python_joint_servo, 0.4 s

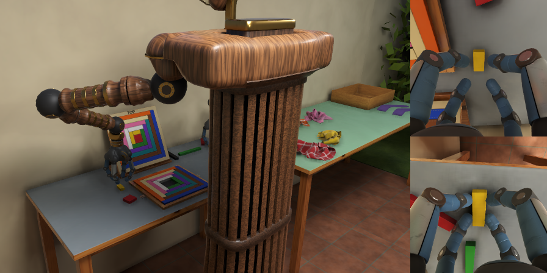R joints 59 78 -119 72 87 -58 -121, 689 -540 820, 0 0 -100, -74 68 0, 36, tips 0 -27 178, 29 1 178, 1 28 178, -28 -1 178. L joints 47 82 -122 110 70 -63 20, 571 208 864, 0 0 -100, -64 77 1, 47, tips 0 34 179, 33 0 178, 0 -33 179, -34 0 179. Torso joints 454. Base. Camera -905 949 1715, 70 -62 -36, -66 -75 1
right.servo_j([1.035, 1.367, -2.081, 1.248, 1.518, -1.019, -2.115])
right.gripper.move(0.036)
right.move_thumb(0.000, -0.027, 0.178)
right.move_index(0.029, 0.001, 0.178)
right.move_middle(0.001, 0.028, 0.178)
right.move_ring(-0.028, -0.001, 0.178)
left.servo_j([0.812, 1.433, -2.132, 1.915, 1.217, -1.108, 0.356])
left.gripper.move(0.047)
left.move_thumb(0.000, 0.034, 0.179)
left.move_index(0.033, 0.000, 0.178)
left.move_middle(0.000, -0.033, 0.179)
left.move_ring(-0.034, 0.000, 0.179)
torso.move(0.454)
base.move(0.000, 0.000, 0.000)

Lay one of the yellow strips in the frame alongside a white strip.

right.servo_j([1.037, 1.371, -2.079, 1.254, 1.518, -1.022, -2.112])
right.gripper.move(0.020)
right.move_thumb(0.000, -0.025, 0.177)
right.move_index(0.025, 0.000, 0.176)
right.move_middle(-0.001, 0.024, 0.176)
right.move_ring(-0.025, 0.001, 0.177)
left.move_ring(-0.034, 0.000, 0.178)
